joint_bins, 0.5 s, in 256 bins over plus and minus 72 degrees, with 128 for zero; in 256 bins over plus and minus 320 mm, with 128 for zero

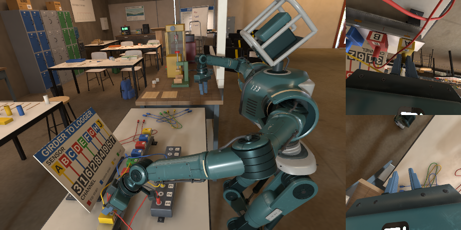R joints 123 90 -107 117 103 -107 69, 317 -410 219, -9 6 -99, 64 77 -1, 29. L joints 103 59 -122 77 -96 31 -154, 638 437 124, 66 0 -75, 0 100 0, 13. Torso joints 370. Base. Camera 335 893 672, 13 -90 -42, -99 -12 -6

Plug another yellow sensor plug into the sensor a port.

128 128 128 128 128 128 128 66 127 128 128 128 127 127 129 0 128 128 128 128
